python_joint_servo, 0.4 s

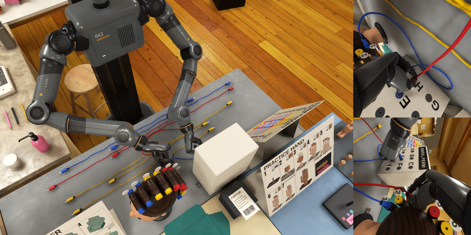R joints 37 51 -58 102 15 -23 -2, 665 -87 189, 74 -5 -67, 25 95 20, 0, tips 16 36 123, 24 58 124, 6 45 64, -14 43 56. L joints 32 30 -60 83 -9 -49 -22, 658 115 61, 72 54 -43, -36 82 44, 0, tips 12 -36 122, 24 -56 124, 6 -45 63, -14 -43 56. Torso joints 710. Camera 1031 -274 1196, -45 29 -84, 56 83 -1
right.servo_j([0.650, 0.898, -1.007, 1.785, 0.255, -0.397, -0.031])
right.gripper.move(0.000)
right.move_thumb(0.016, 0.036, 0.123)
right.move_index(0.024, 0.058, 0.124)
right.move_middle(0.006, 0.045, 0.064)
right.move_ring(-0.014, 0.043, 0.056)
left.servo_j([0.551, 0.520, -1.050, 1.451, -0.151, -0.858, -0.383])
left.gripper.move(0.000)
left.move_thumb(0.012, -0.036, 0.122)
left.move_index(0.024, -0.056, 0.124)
left.move_middle(0.006, -0.045, 0.063)
left.move_ring(-0.014, -0.043, 0.056)
torso.move(0.710)

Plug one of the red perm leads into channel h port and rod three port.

right.servo_j([0.690, 0.877, -1.029, 1.716, 0.291, -0.368, -0.049])
right.move_thumb(0.024, 0.058, 0.115)
right.move_index(0.022, 0.035, 0.113)
left.servo_j([0.583, 0.494, -1.050, 1.374, -0.131, -0.820, -0.390])
left.gripper.move(0.001)
left.move_thumb(0.019, -0.057, 0.115)
left.move_index(0.022, -0.034, 0.114)
left.move_middle(0.006, -0.045, 0.064)
left.move_ring(-0.013, -0.043, 0.056)
